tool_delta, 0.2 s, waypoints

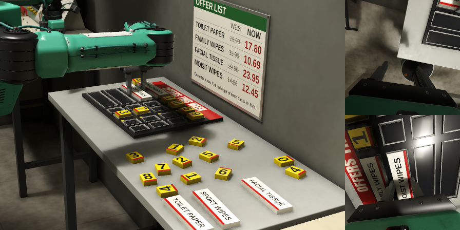R -117 662 1926, 0 100 0, -87 0 -49, 43. L -405 543 1965, 0 100 -1, 49 -1 -87, 80. Base. Camera 695, 1 37 93, 100 -2 0

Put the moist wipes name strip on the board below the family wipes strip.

R500500502501499500510 L500500500500500500500 B500500500
